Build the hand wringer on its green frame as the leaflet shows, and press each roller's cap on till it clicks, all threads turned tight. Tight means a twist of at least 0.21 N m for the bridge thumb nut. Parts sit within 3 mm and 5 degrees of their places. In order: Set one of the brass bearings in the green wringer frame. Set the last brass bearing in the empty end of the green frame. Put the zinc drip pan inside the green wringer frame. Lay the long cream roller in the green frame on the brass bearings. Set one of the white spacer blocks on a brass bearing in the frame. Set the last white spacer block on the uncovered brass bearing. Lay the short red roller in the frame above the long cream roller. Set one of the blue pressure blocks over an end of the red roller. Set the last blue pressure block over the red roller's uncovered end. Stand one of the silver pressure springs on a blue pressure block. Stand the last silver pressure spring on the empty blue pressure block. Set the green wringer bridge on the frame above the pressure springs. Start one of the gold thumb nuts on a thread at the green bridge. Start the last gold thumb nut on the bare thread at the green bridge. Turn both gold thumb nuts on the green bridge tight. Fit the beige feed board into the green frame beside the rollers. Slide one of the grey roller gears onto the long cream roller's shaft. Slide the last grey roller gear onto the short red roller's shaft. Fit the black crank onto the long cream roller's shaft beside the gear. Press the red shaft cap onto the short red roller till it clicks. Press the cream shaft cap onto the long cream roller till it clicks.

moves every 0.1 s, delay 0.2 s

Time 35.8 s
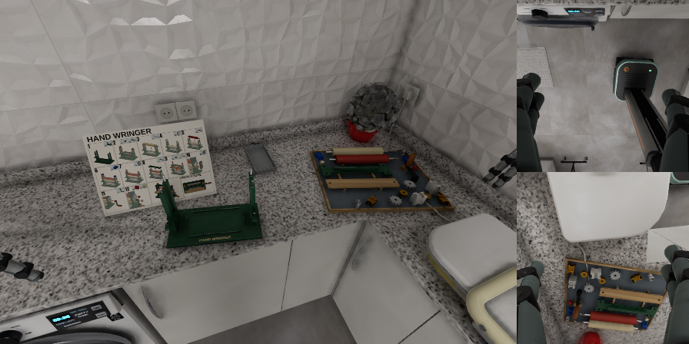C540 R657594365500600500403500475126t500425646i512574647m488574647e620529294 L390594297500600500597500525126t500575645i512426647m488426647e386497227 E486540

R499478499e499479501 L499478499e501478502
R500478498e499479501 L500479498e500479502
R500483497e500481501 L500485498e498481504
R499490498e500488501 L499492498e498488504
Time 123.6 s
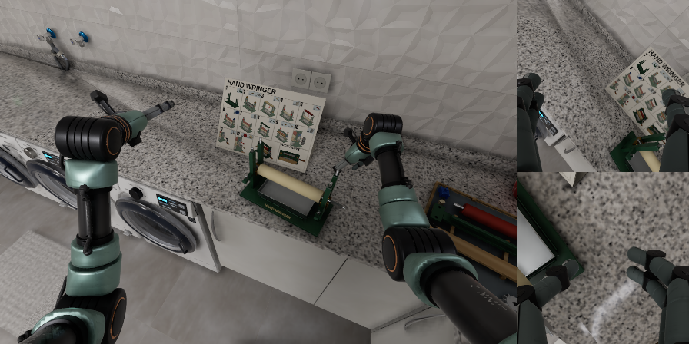C548 R581653392494595530592494539053t500465645i512534647m488534647e576607295 L429593380493549587587460529126t500575645i512426647m488426647e426623275 E500549

R563511480506517503500
R562511476505517503500
R559510474505517502500
R556509472504516502500
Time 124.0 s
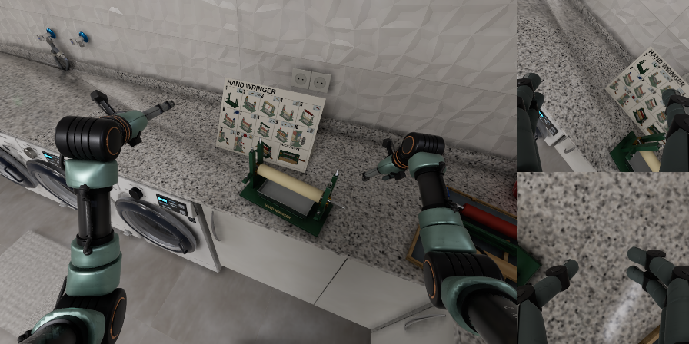C548 R607659384498592539599496514053t500465645i512534647m488534647e592610283 L429593380493549587587460529126t500575645i512426647m488426647e426623275 E500549

R556507469504515502500
R553505468503514502500
R541503474503511501500
R527501483502508501500
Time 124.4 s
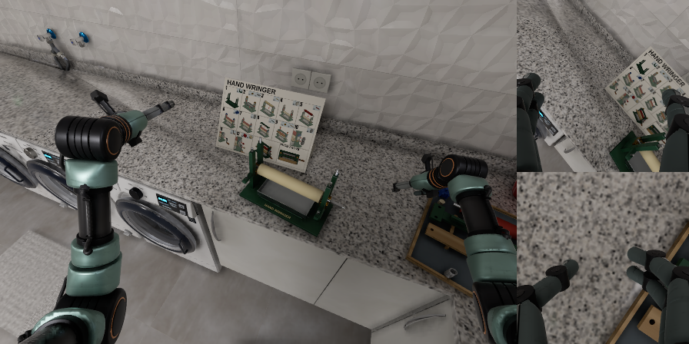C548 R631662373504590543600499492053t500465645i512534647m488534647e607609270 L429593380493549587587460529126t500575645i512426647m488426647e426622275 E500549

R511500492
R503499497
hold
R499498499
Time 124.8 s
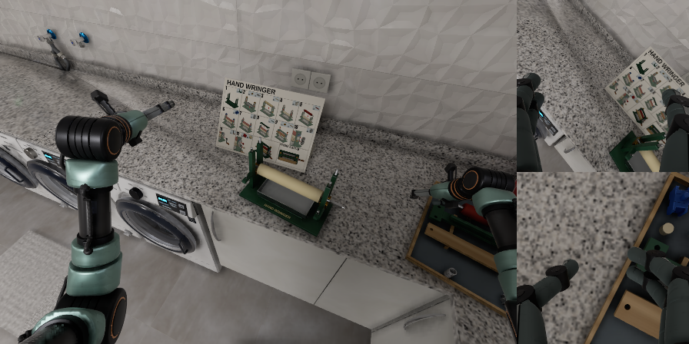C548 R638663369506589545599501485053t500465645i512534647m488534647e611608266 L429593380493549587587460529126t500575645i512426647m488426647e426623275 E500549

hold
hold
B500499497
B500496486
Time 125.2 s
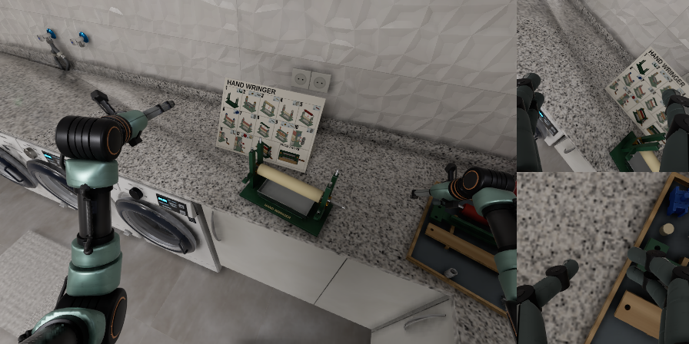C548 R638663368506589545599500485053t500465645i512534647m488534647e611608266 L429593380493549587587460529126t500575645i512426647m488426647e426623275 E500549

B499491471
B498486457
B497481444
B497479434
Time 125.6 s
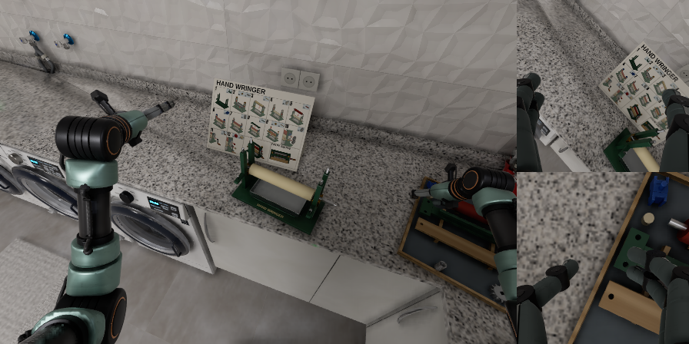C548 R639662368507589544599500485053t500465645i512534647m488534647e613608265 L429593380493549587587460529126t500575645i512426647m488426647e428622275 E500549

B496477427
B496476424
B496476424
R498498498 B496477428
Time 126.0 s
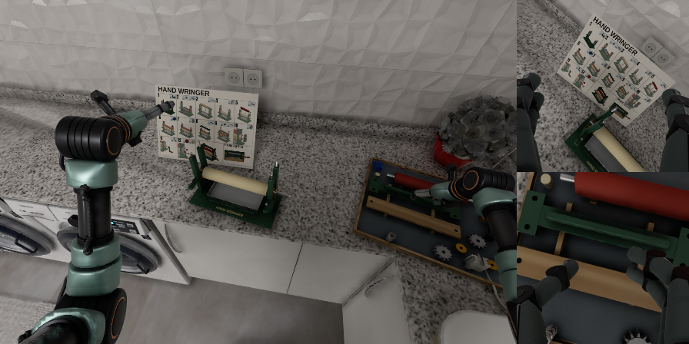C548 R638663368506589545599500485053t500465645i512534647m488534647e608607268 L429593380493549587587460529126t500575645i512426647m488426647e423623273 E500549

B497480435
B498483447
B498487458
B498491473
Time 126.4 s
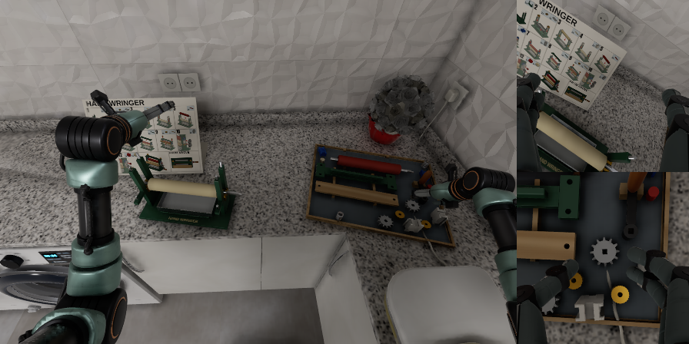C548 R638663368506589545599501485053t500465645i512534647m488534647e609608268 L428593380493549587587460529126t500575645i512426647m488426647e423623274 E500549

B499497488
hold
hold
hold
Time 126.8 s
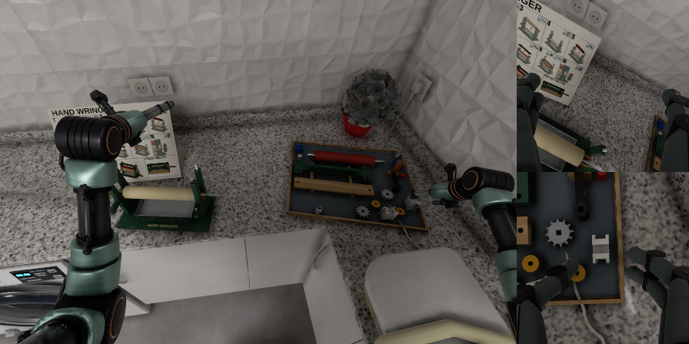C548 R638663369506589545599500485053t500465645i512534647m488534647e611608266 L428593380493549587587460529126t500575645i512426647m488426647e425622275 E500549

hold
hold
hold
hold
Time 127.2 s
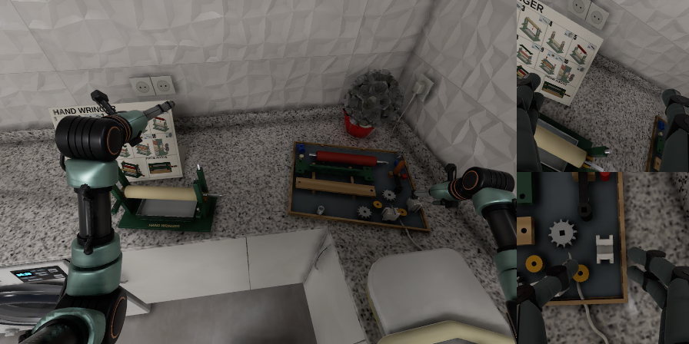C548 R638663368506589545599500485053t500465645i512534647m488534647e611608266 L429593380493549587587460529126t500575645i512426647m488426647e426623275 E500549

hold
hold
R498498497t500505500i500495500m500495500
R499498495501501500500
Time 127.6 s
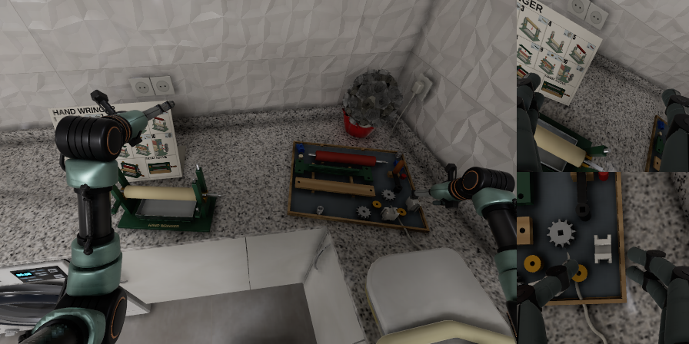C548 R638663368507589545599500485053t500465645i512534647m488534647e611608266 L429593380493549587587460529126t500575645i512426647m488426647e426623275 E500549

Ri500495500m500495500
R500499497t500505500i500495500m500494500
Rt500502500i500499500m500499500
Rt500507499i500495499m500494499
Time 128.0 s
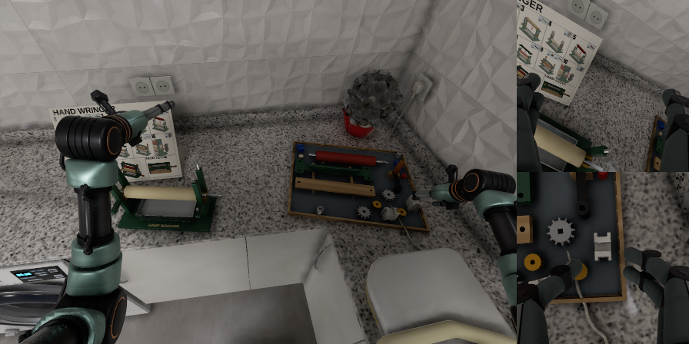C548 R638663367507589545599500484041t500470645i512528647m488528647e612608264 L429593380493549587587460529126t500575645i512426647m488426647e426623275 E500549

Rt500502500i500497500m500498500
Rt500507499i500494499m500493499
R498498499t500499500i500500501m500499500
Rm500501500
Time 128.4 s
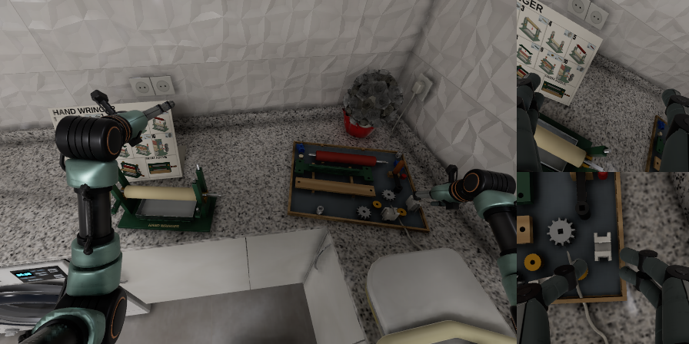C548 R638663367507589545599500484031t500475645i512524646m488524646e612608264 L429593380493549587587460529126t500575645i512426647m488426647e426623275 E500549

R499499499i500501500
Rt500499501
hold
hold
